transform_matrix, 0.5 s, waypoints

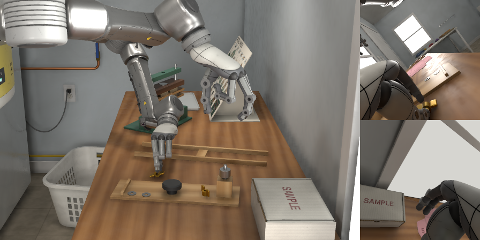R 703 -297 301, 0 0 -100, 86 -51 0, 66, tips 12 10 134, 26 92 136, 7 92 135, -11 44 71. L 541 40 23, -2 -51 -86, 9 86 -51, 6, tips 16 -36 134, 17 -67 136, 7 -49 68, -11 -46 60. Base. Camera 602 -1417 639, 0 95 -31, 100 0 0
right matrix: 0.508 0.861 0.000 0.703 0.861 -0.508 0.000 -0.297 0.000 0.000 -1.000 0.301; gripper: 0.066; thumb: 0.012 0.010 0.134; index: 0.026 0.092 0.136; middle: 0.007 0.092 0.135; ring: -0.011 0.044 0.071
left matrix: -0.996 0.086 -0.025 0.541 0.086 0.856 -0.509 0.040 -0.022 -0.509 -0.860 0.023; gripper: 0.006; thumb: 0.016 -0.036 0.134; index: 0.017 -0.067 0.136; middle: 0.007 -0.049 0.068; ring: -0.011 -0.046 0.060
base: 0.000 0.000 0.000

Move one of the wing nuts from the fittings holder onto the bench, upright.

right matrix: 0.508 0.861 0.000 0.703 0.861 -0.508 -0.001 -0.298 -0.001 0.001 -1.000 0.301
left matrix: -0.995 0.096 0.012 0.541 0.090 0.966 -0.243 0.035 -0.035 -0.240 -0.970 0.078; gripper: 0.010; thumb: 0.015 -0.032 0.134; index: 0.016 -0.070 0.136; middle: 0.007 -0.047 0.079; ring: -0.011 -0.043 0.071
